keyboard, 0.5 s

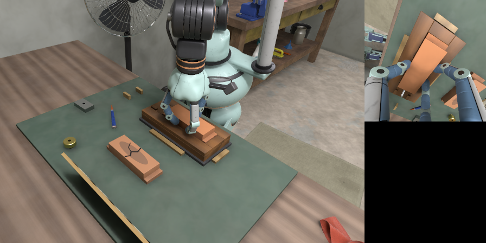R 40 402 523, 3 100 7, -68 7 -73, 45, tips 0 -41 147, 21 14 145, -21 13 145. Base. Camera 468, 5 61 79, 100 -7 0

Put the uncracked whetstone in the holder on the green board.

> f5 w1 k1 x15
